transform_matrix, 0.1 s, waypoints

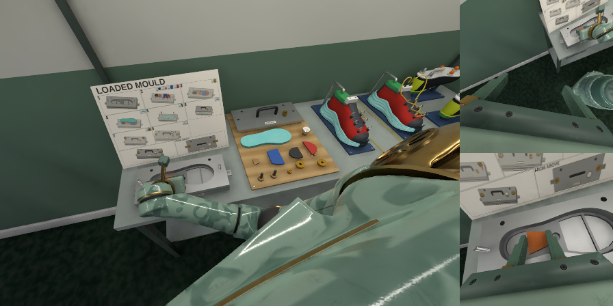R 490 -74 30, 64 -29 -71, -41 -91 1, 37. L 365 324 399, 53 -20 -83, -77 -53 -36, 110. Base. Head -37 52. Camera 109 -45 590, 49 -37 -79, -60 -80 0
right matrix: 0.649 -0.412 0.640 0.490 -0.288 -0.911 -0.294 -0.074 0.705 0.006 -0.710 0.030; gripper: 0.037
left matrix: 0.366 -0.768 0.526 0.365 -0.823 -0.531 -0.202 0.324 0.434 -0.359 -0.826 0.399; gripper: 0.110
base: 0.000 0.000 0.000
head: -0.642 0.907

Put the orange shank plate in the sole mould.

right matrix: 0.643 -0.424 0.638 0.490 -0.300 -0.905 -0.300 -0.074 0.705 0.002 -0.709 0.030; gripper: 0.047
left matrix: 0.366 -0.767 0.527 0.364 -0.823 -0.531 -0.202 0.324 0.435 -0.360 -0.825 0.399
head: -0.630 0.900
